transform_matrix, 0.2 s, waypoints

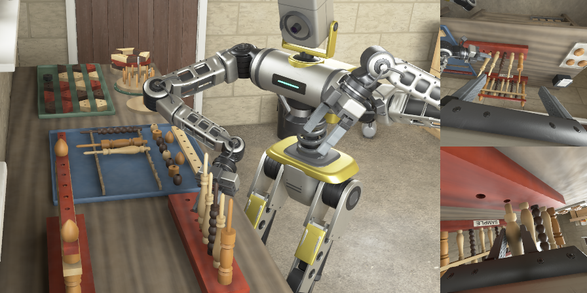R 437 3 107, 82 27 -50, -31 95 0, 28. L 367 274 395, 41 -34 -85, 64 77 0, 110. Base. Camera 1392 913 918, -67 -61 -43, -69 72 6
right matrix: -0.475 -0.312 0.822 0.437 -0.158 0.950 0.269 0.003 -0.865 -0.002 -0.501 0.107; gripper: 0.028
left matrix: -0.650 0.640 0.409 0.367 0.544 0.768 -0.338 0.274 -0.531 0.003 -0.848 0.395; gripper: 0.110
base: 0.000 0.000 0.000

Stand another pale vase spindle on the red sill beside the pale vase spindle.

right matrix: -0.476 -0.312 0.822 0.437 -0.159 0.950 0.268 0.003 -0.865 -0.003 -0.502 0.100; gripper: 0.000
